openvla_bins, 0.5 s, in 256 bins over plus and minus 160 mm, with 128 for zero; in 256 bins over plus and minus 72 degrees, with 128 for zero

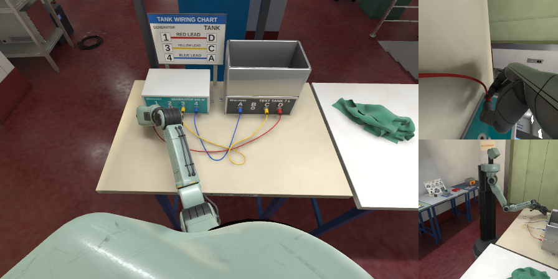R -241 -106 928, 6 -25 97, -100 2 7, 3, tips 23 40 128, 24 70 131, 8 54 75, -13 52 67. Base. Head 39 55. Camera 741, 0 -58 -81

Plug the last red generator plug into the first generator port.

128 121 133 128 128 128 0 128 129 128 128 127 128 128 128 128 128 128 128 128 128 128 128 128
